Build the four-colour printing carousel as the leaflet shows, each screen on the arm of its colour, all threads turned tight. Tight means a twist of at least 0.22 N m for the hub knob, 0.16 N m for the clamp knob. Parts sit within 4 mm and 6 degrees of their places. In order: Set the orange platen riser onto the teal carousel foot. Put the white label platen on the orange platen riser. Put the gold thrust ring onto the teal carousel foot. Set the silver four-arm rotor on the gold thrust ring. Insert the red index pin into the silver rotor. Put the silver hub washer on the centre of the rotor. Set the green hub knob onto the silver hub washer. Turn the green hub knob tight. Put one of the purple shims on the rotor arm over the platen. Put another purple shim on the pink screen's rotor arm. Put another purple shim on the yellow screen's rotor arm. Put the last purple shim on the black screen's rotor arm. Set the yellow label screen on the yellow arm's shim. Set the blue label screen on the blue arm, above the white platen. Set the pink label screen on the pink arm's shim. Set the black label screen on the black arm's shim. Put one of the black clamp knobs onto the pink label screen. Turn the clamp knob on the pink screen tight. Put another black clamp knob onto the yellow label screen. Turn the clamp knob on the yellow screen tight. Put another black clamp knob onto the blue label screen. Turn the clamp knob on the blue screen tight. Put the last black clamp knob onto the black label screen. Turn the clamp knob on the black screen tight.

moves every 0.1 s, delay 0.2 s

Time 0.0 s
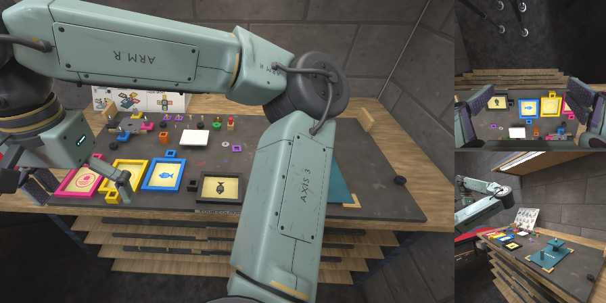C543 R444576301500600500400500507120e527543323

hold
B505501500
B516505500
B532510500
B546515500
B553517500
B555518500
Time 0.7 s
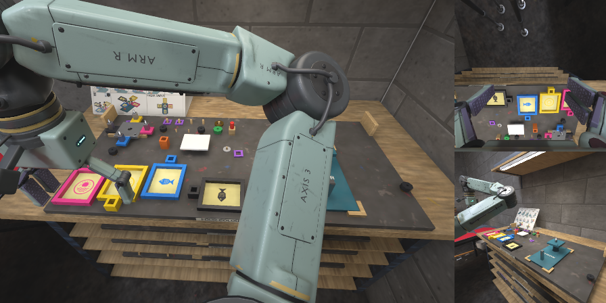C543 R444576301500600500400500507120e528544321

B549515500
B538512500
B522507500
hold
hold
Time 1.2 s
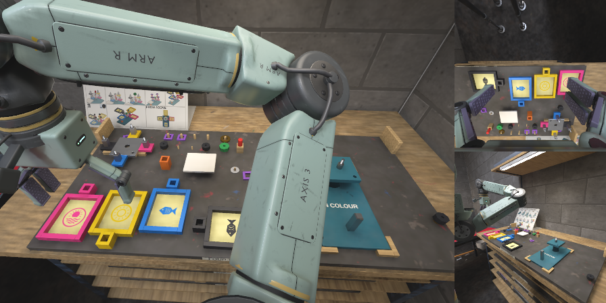C543 R444576301500600500400500507120e528543321

hold
hold
hold
hold
R501505515500507500495
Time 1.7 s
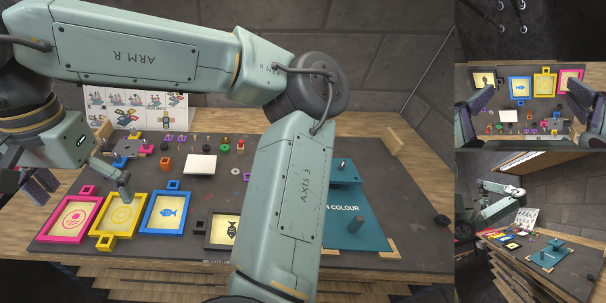C543 R444576301500600500400500507120e527543322

R502510531500516500483
R504517544500524500500
R504521548500528500477
R505525550500531500500
R504527550501531500482
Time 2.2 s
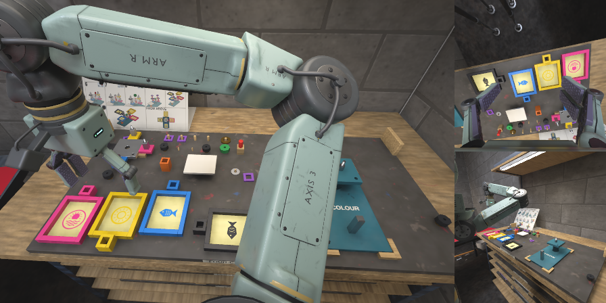C543 R445581314500600500405500531102e531545322

R504528550501531500500
R504529551501531500479
R504528550501531500500
R504529551501532500482
R504528549501531500500
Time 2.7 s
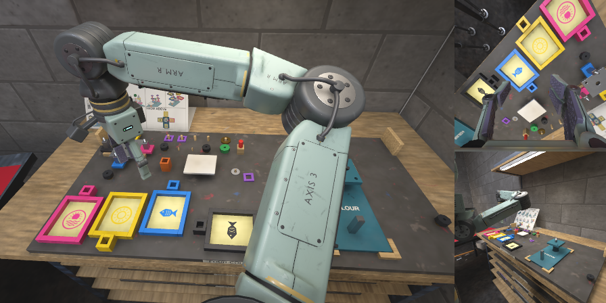C543 R447595339500600499435501576068e534548322

R504529548501530500479
R503531547501531500500
R503533544501530500493
R502533534501524500500
R502530522502517501500
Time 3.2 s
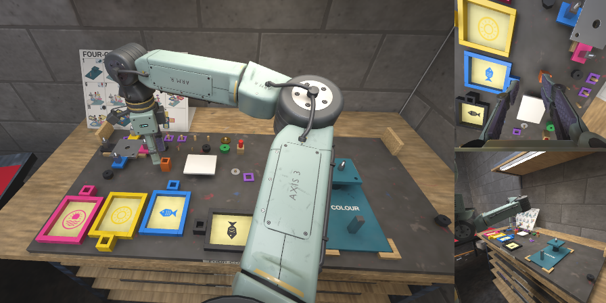C543 R449610364501600499484501599041e531553325

R500519511502509501500
R500508504
hold
R500500499500500500500
R500501500
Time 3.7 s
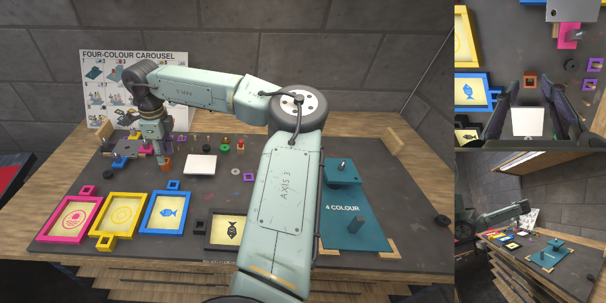C543 R450621372500600500505500600041e529559328

R500509500
R499516500
R499518500
R499514500
hold
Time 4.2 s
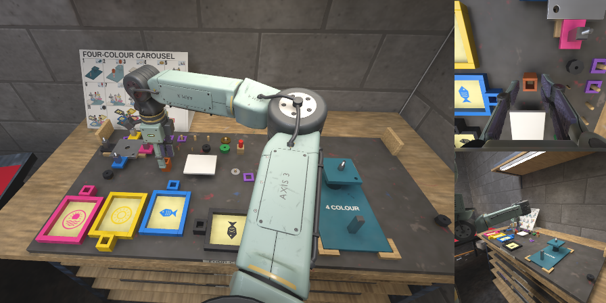C543 R450625372500600500505500600041e529560328

hold
R500500500
R500500500500501500460
hold
R500500500500500500500
hold
